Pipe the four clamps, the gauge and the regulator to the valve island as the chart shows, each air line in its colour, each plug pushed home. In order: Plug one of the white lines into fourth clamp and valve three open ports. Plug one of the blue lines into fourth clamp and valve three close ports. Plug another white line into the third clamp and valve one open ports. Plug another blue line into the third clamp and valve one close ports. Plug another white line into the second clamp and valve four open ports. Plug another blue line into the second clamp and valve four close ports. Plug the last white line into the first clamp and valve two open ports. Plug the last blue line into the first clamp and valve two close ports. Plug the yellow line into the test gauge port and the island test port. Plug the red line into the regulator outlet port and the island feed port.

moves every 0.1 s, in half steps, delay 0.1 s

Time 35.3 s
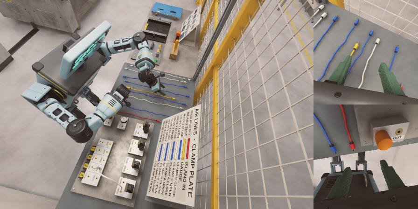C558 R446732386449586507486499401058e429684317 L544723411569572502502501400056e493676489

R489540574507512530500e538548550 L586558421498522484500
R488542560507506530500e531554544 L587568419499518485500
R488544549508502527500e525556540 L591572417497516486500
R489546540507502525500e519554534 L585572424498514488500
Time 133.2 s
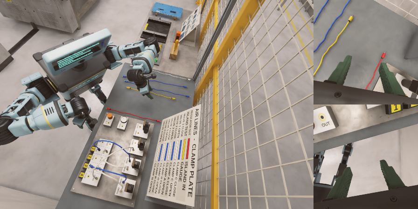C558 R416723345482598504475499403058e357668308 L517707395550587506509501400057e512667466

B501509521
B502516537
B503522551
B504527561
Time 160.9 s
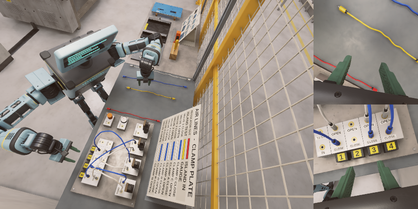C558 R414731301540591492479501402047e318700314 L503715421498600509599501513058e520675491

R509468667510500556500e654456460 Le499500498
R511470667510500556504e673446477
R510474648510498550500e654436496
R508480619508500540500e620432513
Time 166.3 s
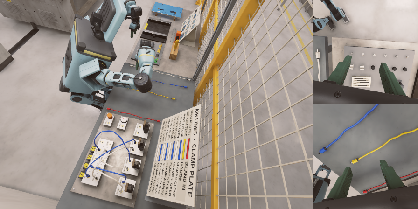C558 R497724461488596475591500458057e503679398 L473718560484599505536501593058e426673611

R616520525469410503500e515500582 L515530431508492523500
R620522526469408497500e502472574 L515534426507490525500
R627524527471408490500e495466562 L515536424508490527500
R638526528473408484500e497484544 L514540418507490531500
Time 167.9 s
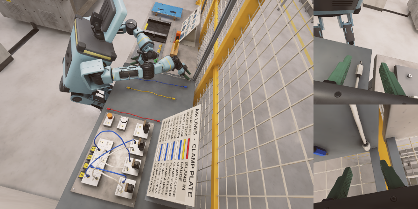C558 R607750481579558481523501597057e508701442 L472750512420558518522500598058e469698561

hold
hold
hold
hold
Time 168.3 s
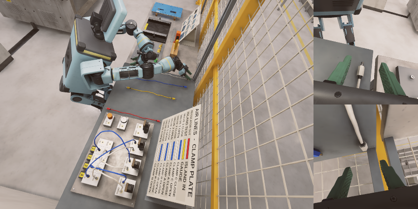C558 R609751482580558482522500598057e508702443 L471751511420557518521500598058e469698561

R500502500
R499502498
hold
hold
hold
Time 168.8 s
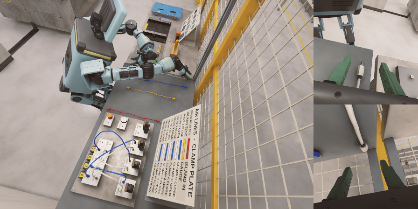C558 R609751481580558482522500598057e508702442 L472751511420557518521500598058e469698561

R500514504500498500470 L499514496500498500470
R499528509 L498530494
R498536507 L498536494
R500532504 L501534497e503514490
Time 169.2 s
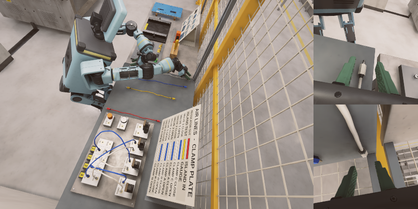C558 R608754482580558483521500598038e507704443 L471754511420557517521500598041e469700560

R500532500 L500532500
R500528500 L500528500
R500520500 L500522500
R500514500500500500473 L500514500500498500472
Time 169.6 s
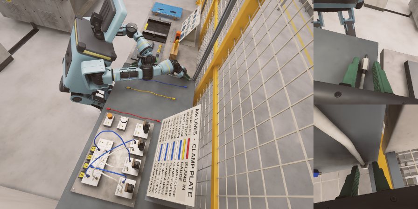C558 R608761483580558483521500598027e507709445 L471761510420557517521500598028e469704559

R500508500 L500508500
hold
hold
hold
hold
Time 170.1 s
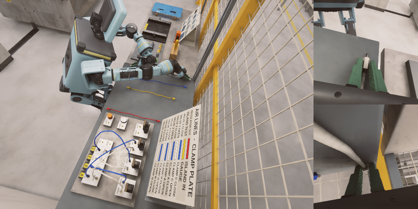C558 R608761483581557483521499598015e506710446 L471761510419557516520500598015e469705559

R497498491499502503500 L498496507501502497500
R493484486500506504500e506476487 L496482512500504496500
R489464481500510506500e508462486 L496460518500504494500
R482446479501514508500 L496444525497506491500
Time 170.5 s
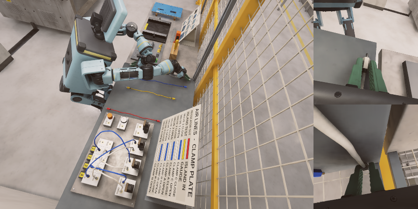C558 R607759481579558481523500597015e507708444 L471759512421558518522500598015e469703560

R474440469502522512500 L499434537496508489500
R461436459506530517500 L504430550496512484500e480420539
R435428441510542522500 L511422570494518477500
R410420425515556529500 L516414590491524469500e447382558
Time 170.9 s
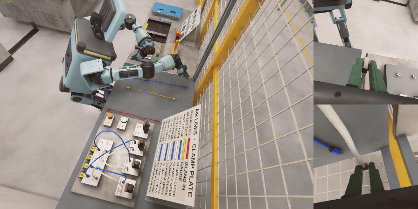C558 R600746474568567470540500592015e508697439 L472745521429567522529500596015e466690568

R391422419521566533500 L518414600487528466500e433390566
R379422421524570531500e493438428 L519416602485530465500e422420578
R374430431529570527500e490444421 L521424592482532464500
R370436444532570524500e487458413 L525432580482530464500
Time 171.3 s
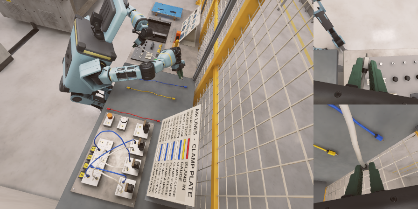C558 R577730458535584459577499564015e508683425 L476727542454585525548500588015e453669584

R362444455536568521500e477454404 L535440566479530467500
R355446464538568516500e469458394 L548444555478530470500
R352454474536568512500e463476390 L555452546478528470500
R358462485537564508500e460490393 L556458535477528472500
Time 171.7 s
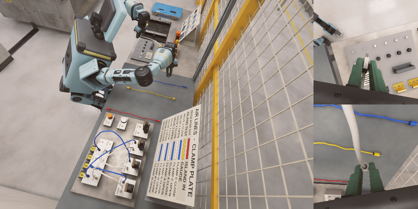C558 R547718450507596473598498519015e503673404 L485714556480596517566500575015e439665597

R373472498534556505500 L548468521478526476500
R390480509530550502500 L540480509480522480500
R403486515527546498500 L533488503480518482500
R414488515524540495500 L530488502482516485500
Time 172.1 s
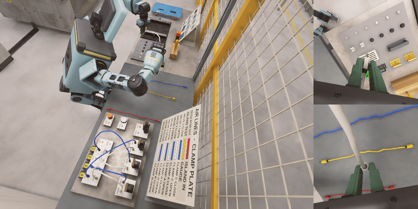C558 R523713450499600493599500484015e494673384 L494708559497600505578499563015e434667603

R432492512518530496500 L523492498486512490500
R454494508514522497500 L515496499491510493500
R479498506 L508498499
R492500503
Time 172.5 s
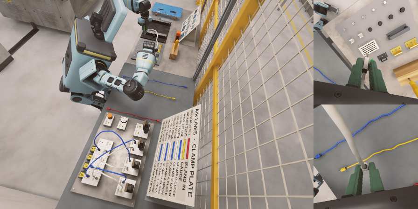C558 R508711453503600507592500460015e490673376 L499706559505600494584499555015e433670605

hold
hold
hold
B500500496
